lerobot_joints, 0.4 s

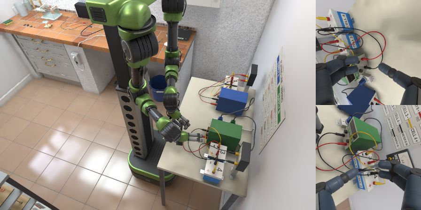R joints 39 -22 124 27 -111 -42, 377 -260 215, 71 44 -55, 66 -17 73, 40, tips 0 -29 129, 12 28 131, -12 28 131. L joints -74 1 97 -4 -105 51, 280 -155 137, 62 -14 -77, -69 37 -62, 40, tips 0 29 129, 12 -28 130, -12 -28 131. Torso joints 836. Base. Camera 418 -863 1180, -26 60 -76, 94 35 -4
{"right_j1.pos": 38.8, "right_j2.pos": -22.3, "right_j3.pos": 124.0, "right_j4.pos": 26.9, "right_j5.pos": -111.3, "right_j6.pos": -42.4, "right_grip.pos": 32, "right_thumb_x.pos": 0.0, "right_thumb_y.pos": -29.2, "right_thumb_z.pos": 129.3, "right_index_x.pos": 11.5, "right_index_y.pos": 28.0, "right_index_z.pos": 130.6, "right_middle_x.pos": -11.5, "right_middle_y.pos": 27.9, "right_middle_z.pos": 130.6, "left_j1.pos": -73.6, "left_j2.pos": 0.6, "left_j3.pos": 97.4, "left_j4.pos": -4.0, "left_j5.pos": -104.5, "left_j6.pos": 51.0, "left_grip.pos": 32, "left_thumb_x.pos": 0.0, "left_thumb_y.pos": 29.1, "left_thumb_z.pos": 129.5, "left_index_x.pos": 11.5, "left_index_y.pos": -27.9, "left_index_z.pos": 130.5, "left_middle_x.pos": -11.5, "left_middle_y.pos": -28.1, "left_middle_z.pos": 130.6, "t1.pos": 835.9, "forward.pos": 0.0, "left.pos": 0.0, "turn_left.pos": 0.0}

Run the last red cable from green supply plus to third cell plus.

{"done": true}
